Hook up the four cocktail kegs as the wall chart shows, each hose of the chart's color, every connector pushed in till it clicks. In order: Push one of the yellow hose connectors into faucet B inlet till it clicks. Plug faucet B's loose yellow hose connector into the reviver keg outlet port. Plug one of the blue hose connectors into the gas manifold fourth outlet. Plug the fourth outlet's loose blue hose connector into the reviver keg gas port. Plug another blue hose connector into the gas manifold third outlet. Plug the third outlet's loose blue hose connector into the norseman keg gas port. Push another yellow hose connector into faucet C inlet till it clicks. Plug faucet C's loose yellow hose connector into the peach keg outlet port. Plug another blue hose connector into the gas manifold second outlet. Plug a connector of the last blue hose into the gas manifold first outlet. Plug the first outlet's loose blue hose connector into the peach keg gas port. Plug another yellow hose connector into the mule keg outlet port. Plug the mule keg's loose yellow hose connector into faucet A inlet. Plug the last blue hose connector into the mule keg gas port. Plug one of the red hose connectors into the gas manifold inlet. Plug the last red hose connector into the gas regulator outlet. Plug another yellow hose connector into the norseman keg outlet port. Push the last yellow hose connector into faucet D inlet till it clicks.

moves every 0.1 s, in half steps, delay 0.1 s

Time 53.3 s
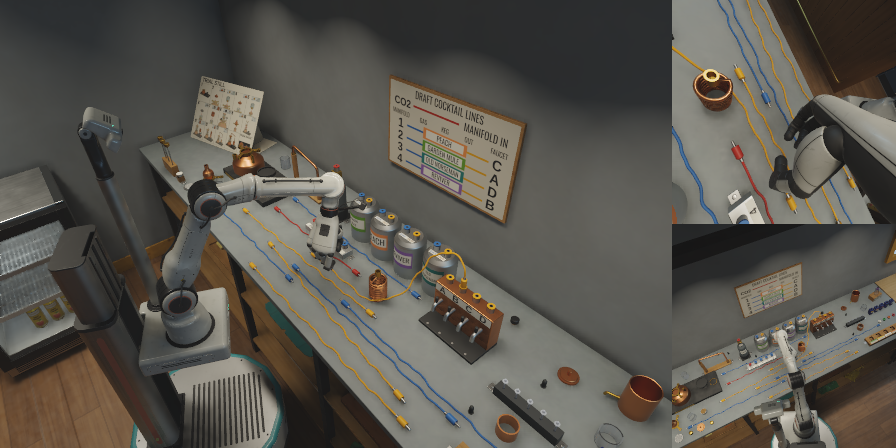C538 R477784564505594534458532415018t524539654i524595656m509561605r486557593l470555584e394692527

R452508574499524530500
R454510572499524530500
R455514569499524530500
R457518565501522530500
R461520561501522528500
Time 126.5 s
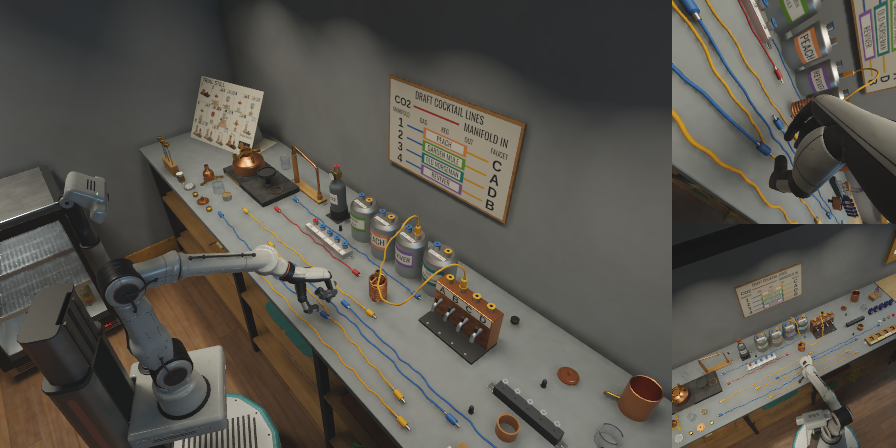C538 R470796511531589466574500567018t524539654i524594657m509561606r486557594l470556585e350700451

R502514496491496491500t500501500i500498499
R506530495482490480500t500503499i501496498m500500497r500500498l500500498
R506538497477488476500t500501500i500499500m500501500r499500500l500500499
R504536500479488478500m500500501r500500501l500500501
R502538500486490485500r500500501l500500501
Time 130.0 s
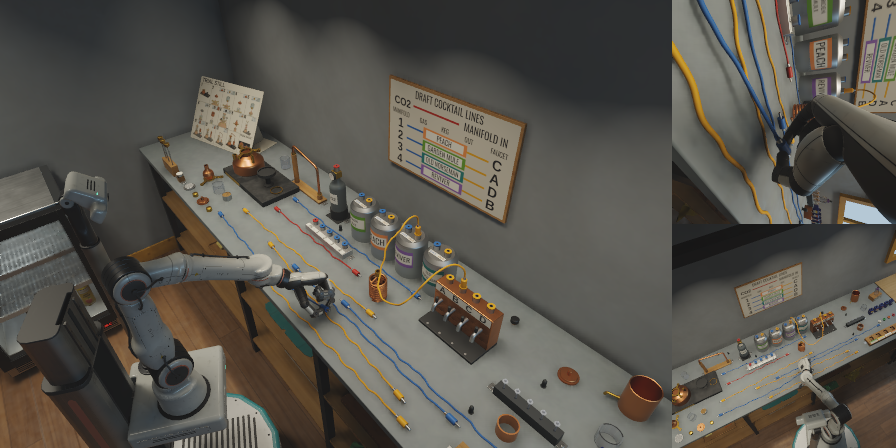C538 R473798511550574456567500574003t524548654i526581657m509562589r486559580l469559573e351700452

R512430515m500502499r499502499l500501499
R514422521t502512495r500503500
R517418524
R519418528t502513494i503487493m500500501r500501500l500499500
R517436530504500502500
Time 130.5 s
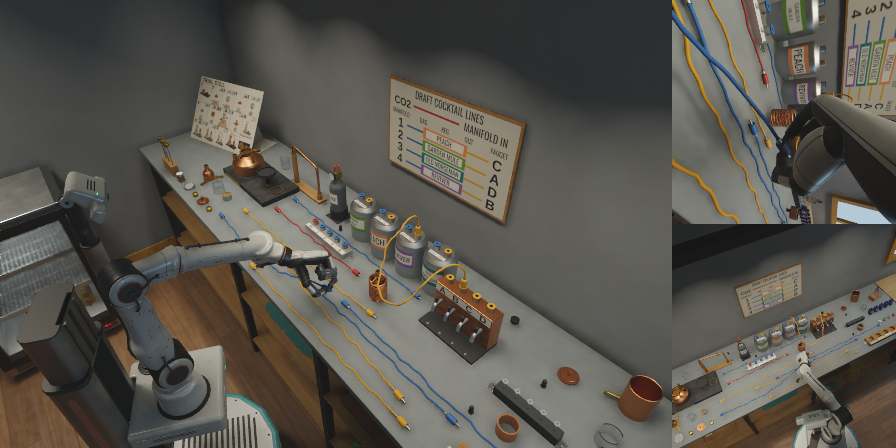C538 R477778517550574456567500574004t524547654i526581657m509564588r486562579l468560572e351700451

R514468531511502507500t502516493i503485492
R514488535517506510500t502518492i502482490
R517486544524508513500t503521491i503480489
R518478552528508515500t503523489i504478487
R519470558532510517500t504525487i505476485
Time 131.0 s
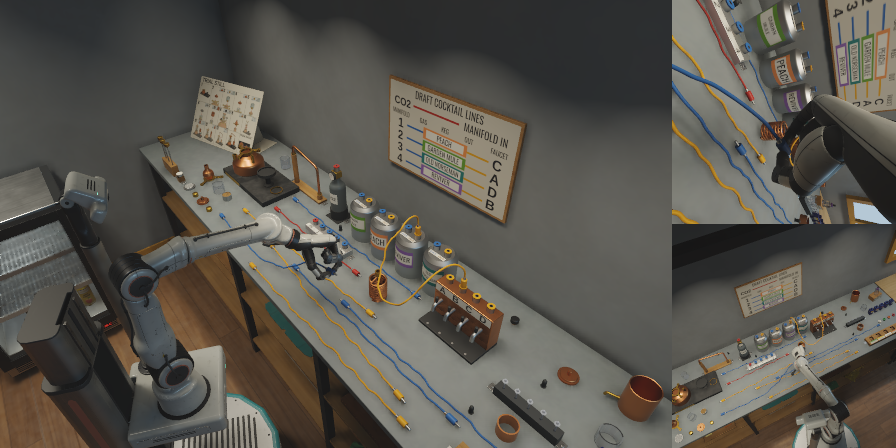C538 R481772530539586467571495570004t524547654i527580657m509564589r486562579l468559572e358700457

R515468563532510519500
R512464569532510519500t504523489i503478487l501500500
R506466576534510516500t504524489
R499468583534508516500t504525488i504477486
R494472589534508516500
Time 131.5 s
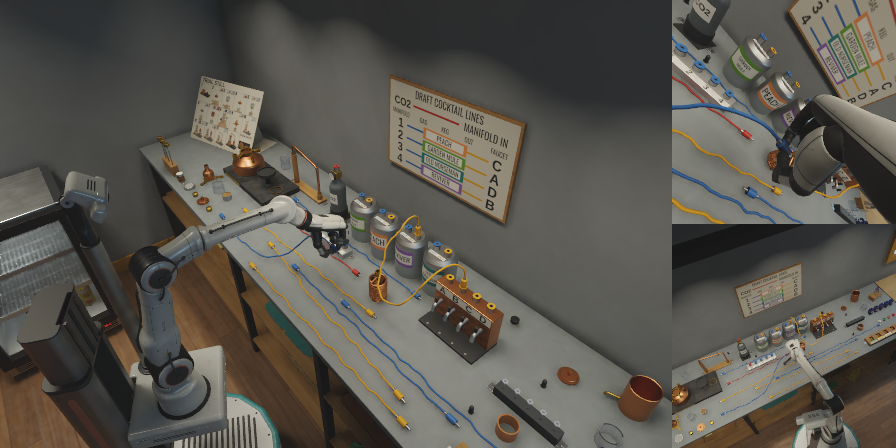C538 R482764551521597491579489560003t523548654i526580657m509564589r486562579l468559572e367702465

R490476592534508516500
R490484590536508516500
R491494583536508516500
R496504571534508518500
R502514556534508518500
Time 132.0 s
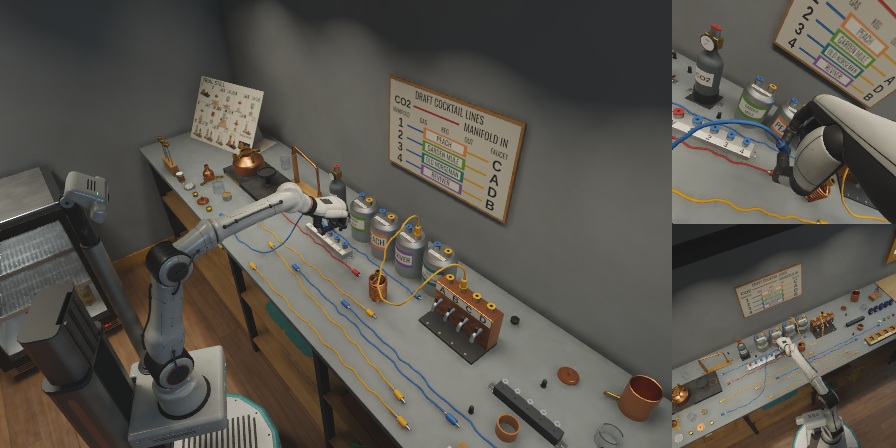C538 R480761577504598520586486549003t523548654i527580657m509564589r486562579l468559572e375705473

R510524537534508518500
R518532520534508520500
R527538505532508521500
R534546494532508521500
R537554486532510521500
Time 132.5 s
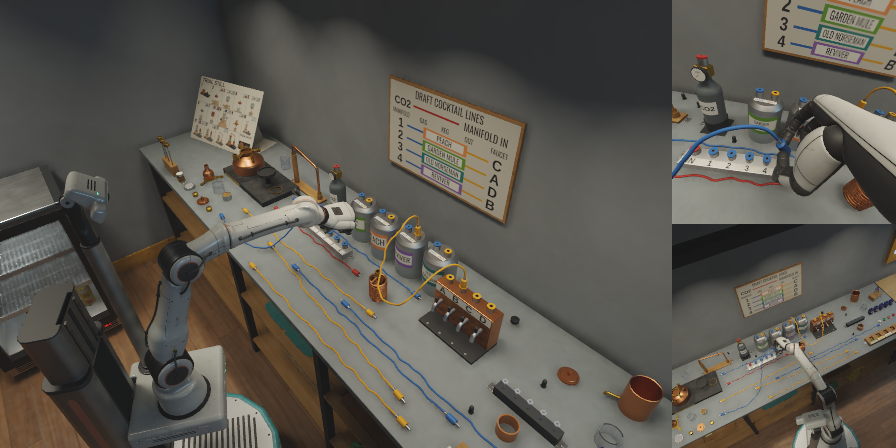C538 R484770585489587548591490539003t523548654i527580657m509564589r486562579l468559572e381707474

R538560480531510523500
R534560480529508521500
R528558485526508517500
R517552494519508512500
R509540505513506509500t506525487
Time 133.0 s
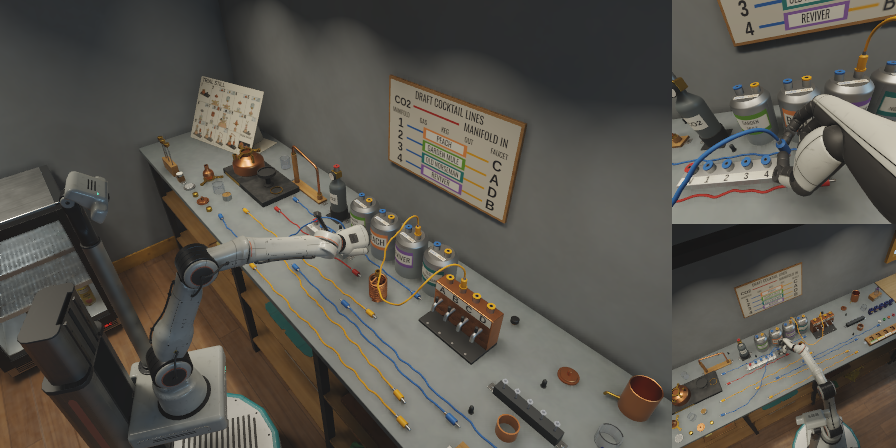C538 R492785583479571568595498531003t523548654i527580657m509564589r486562579l468559572e391711475

R501528508509504507500
R498512504
hold
Rt505521490i503480488m500500499
Rt504517493i502484491m500501498r499501498l500501499
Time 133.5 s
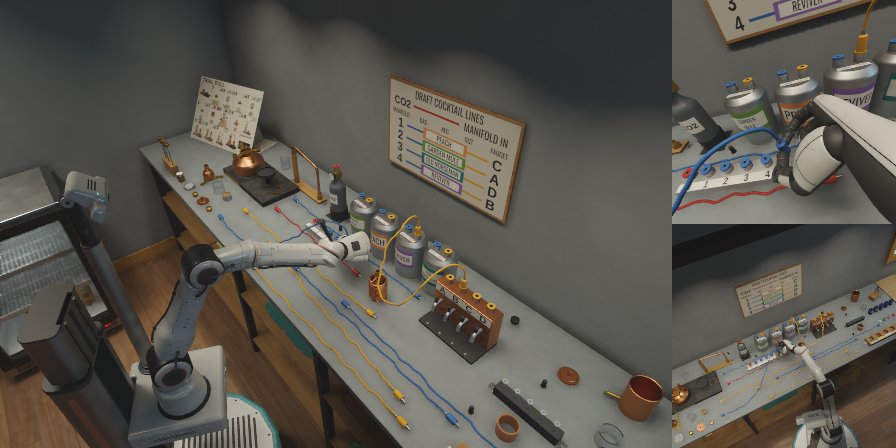C538 R493789584478567571596500529003t524548654i526580657m509564589r486562579l468559572e393712476

Rt503513495i502488494
Rt503512495i502489494r500500499
R496494498m500499501l501500501
hold
hold
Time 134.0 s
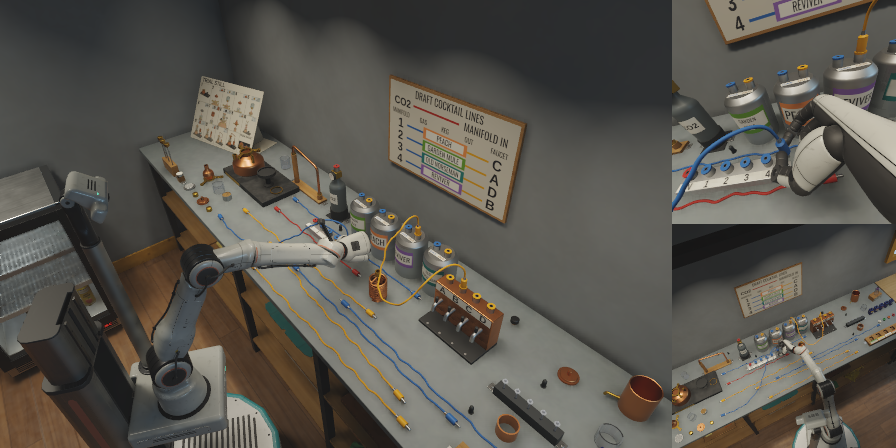C538 R492788584478567571596500529004t525547655i526581657m509564588r486562578l468560571e392712476

Rm500500501r500500501l501499501
hold
hold
R494502519510500499500
R488508538516500500500
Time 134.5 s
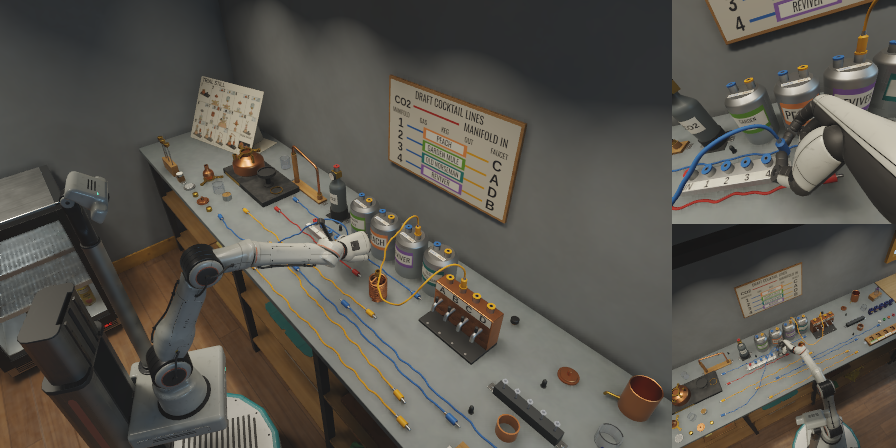C538 R492788586478565572596499529004t525547655i526581657m509564589r486562579l469559572e393712477

R485514544518500500500t502514494i502487494
R488512540518500500500t502516493i503485492
R490512535514500500500t502519491i503483490
R491512527510500499500t502521490i503481489
R492510519508500499500t503523488i504479487
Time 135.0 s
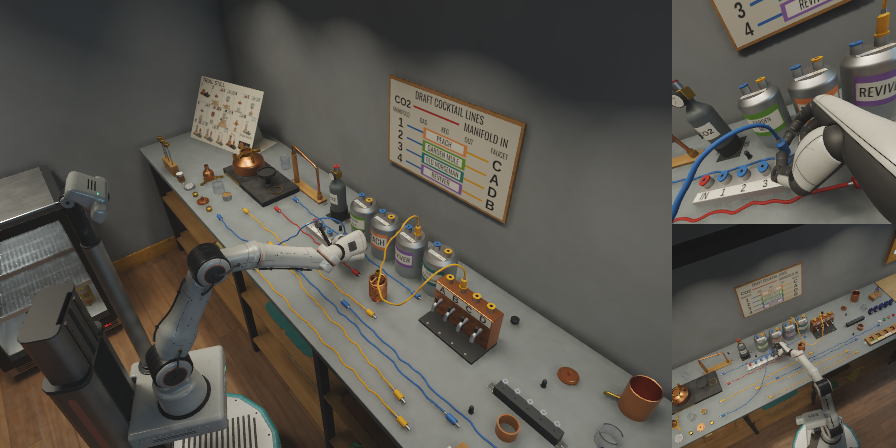C538 R489792597478556580595495530004t525547655i526580657m509564589r486562579l469559572e396716482

R493512513t504525487i505477486
R497506506
Rt504523489i503478487
Rt503519491i503482490m500500499r499501499l500501499
Rt503515494i503486493m500501497r499501498l500501498
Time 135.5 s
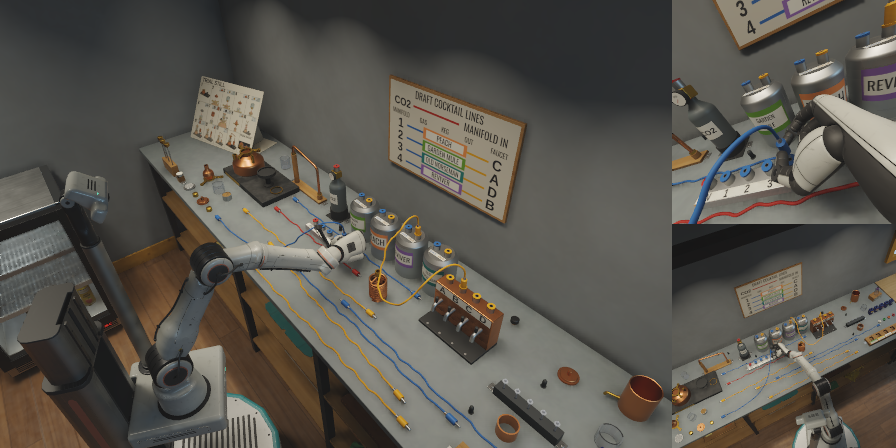C538 R488794599478554581595495530003t524548654i532580657m509564588r486562579l468560572e396717483

Rt503511496i497488494m500501498l500501499
R498498498t505512495m500500501l501500500
R496502500494500505500i499488494r500499501l501499501
R496506500489500509500
R500506498491500507500t503514494i501487493
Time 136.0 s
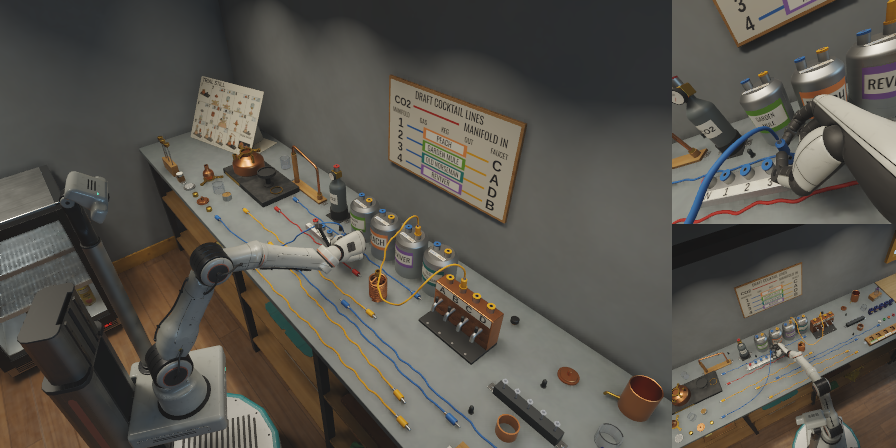C538 R488795600476557579595499530004t525547655i527580657m509565588r485561579l468560571e396717483

R502506496l501500501
R500506496i502488494
R498508498t502515493i502487493
Rt502518492i503484492
R498508498t502520491i503482490
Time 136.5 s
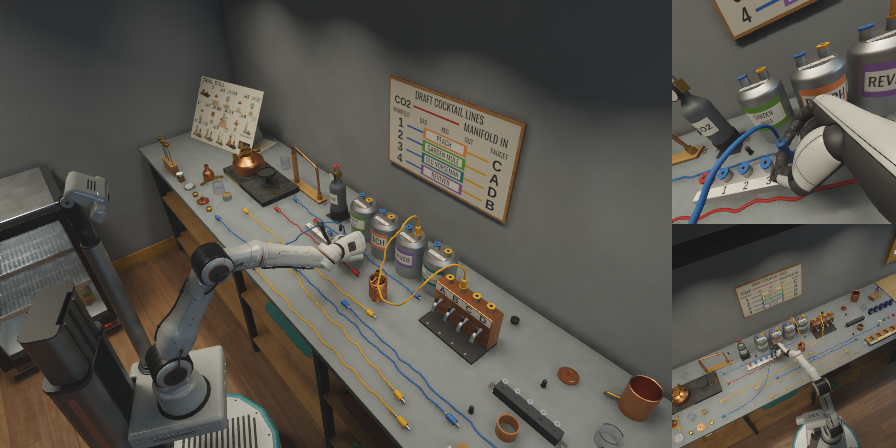C538 R488796600475558578595501530004t526547654i526580656m509565588r485561579l468560572e397717484

Rt502522490i504480489
Rt502525488i500478486
Rt504525488i497477485
hold
Ri504477486
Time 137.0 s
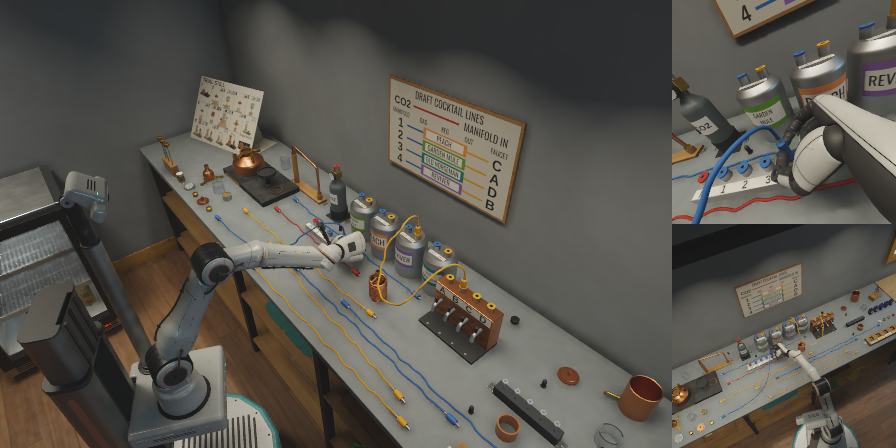C538 R488797600475558578595501530004t525548654i527580656m509565588r485561579l468560572e397717484

hold
hold
R498492498
R498484498
R498484498t504524489i504478487
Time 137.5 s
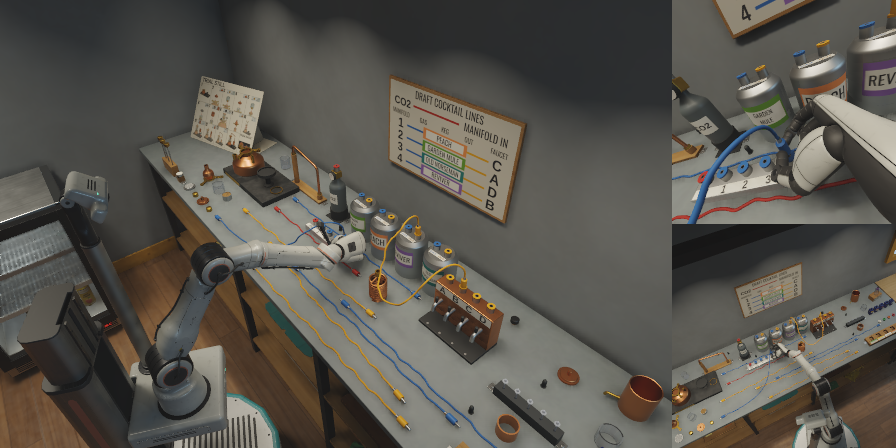C538 R488796600475558578596501530004t525548654i527580657m509565588r485561579l468560572e397717483

Rt504520491i503482490m500500499r500501499l500500499
Rt503515494i502486493m500501498r500502498l500501498
R500496498t503512495i502489494m500500499r500501498l500501499
Rr499500500l501500500
R498496498502500500500m500499501r500499501l501499501
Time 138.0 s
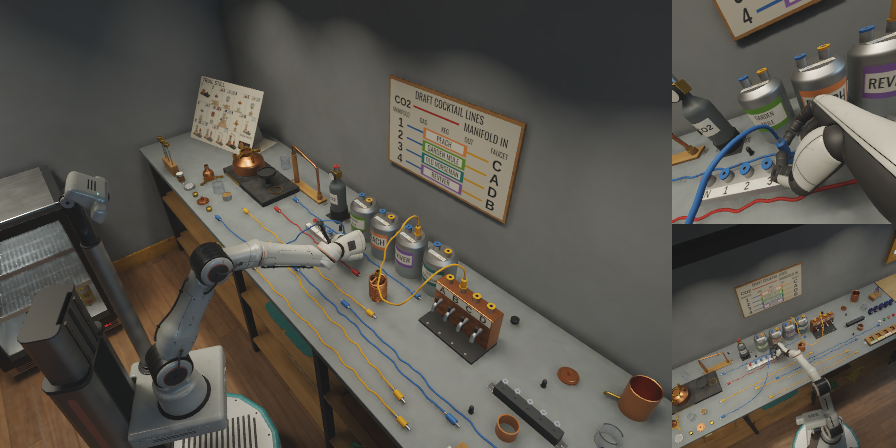C538 R488795600475558578595501530004t526547655i526581657m509565587r485562578l468560571e396717483

R498498500509500495500
R500500500511502493500
R502502496t502515494i503486493m500500501l501500501
R500502498t502517492i503484491
R500504498
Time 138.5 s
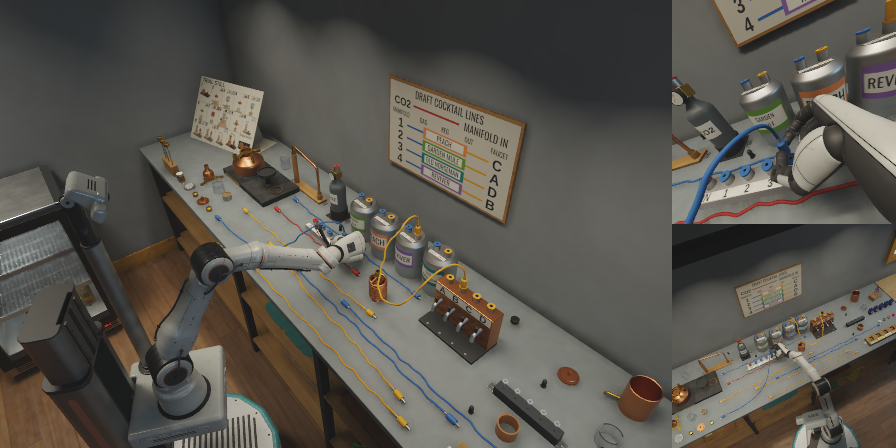C538 R488795600478554581596496529004t525547655i526581657m509564588r486561579l468560572e397717483

R498506498t502513495i502488494l501500500
R498506496t502512495
R498508498t502513495
Rt502516493i503485492
Rt502518492i504483491
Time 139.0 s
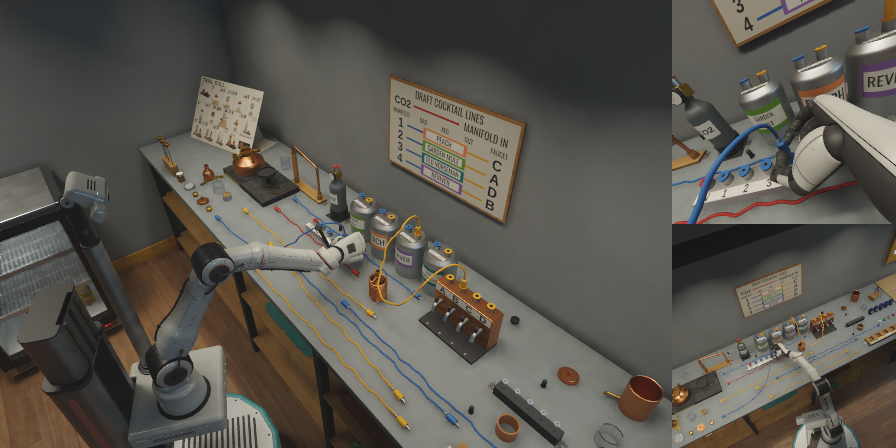C538 R489796600478554581596496529004t526547654i526581657m509564588r486561579l469560572e397717484

Rt502521490i504481489
Rt502523489i502478487
Rt503525488i501476485
hold
R498502496
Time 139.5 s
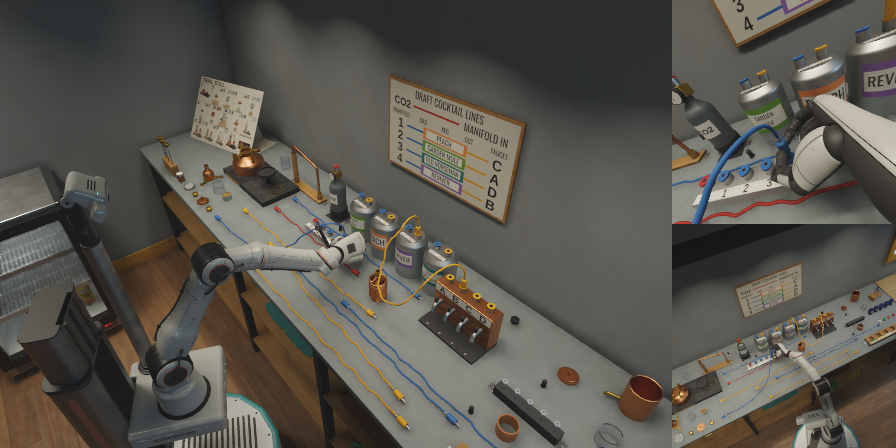C538 R489796600478554581596496529003t526548654i526580656m509564588r486561579l469560572e397717484

R498494496i504477486
R498488498
Rt503522490i504479488
Rt502517493i503483491m500501498r499501498l500501499
Rt502513495i503487494
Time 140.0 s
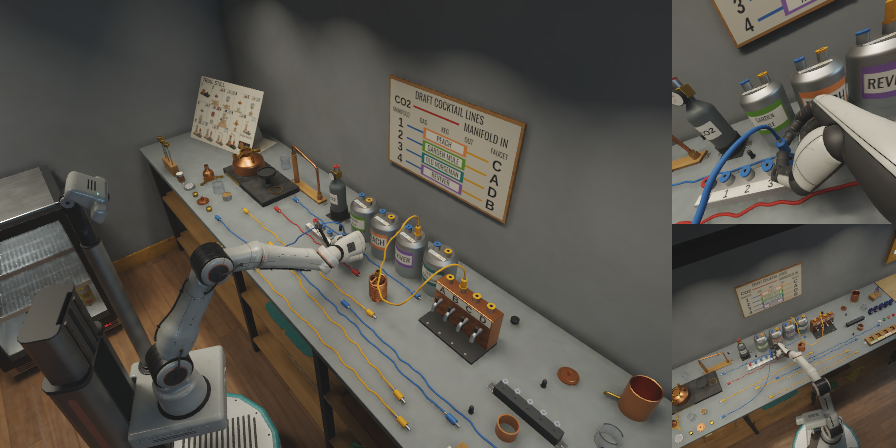C538 R488795600478554581596497529004t525548654i527581657m509565588r486562578l468560571e397717483

Rt502511495i501488494m500500499r500501499
Rm500499501r500500501l501499501
R500496496500498502500
R498496496495498509500
R500496496489498513500
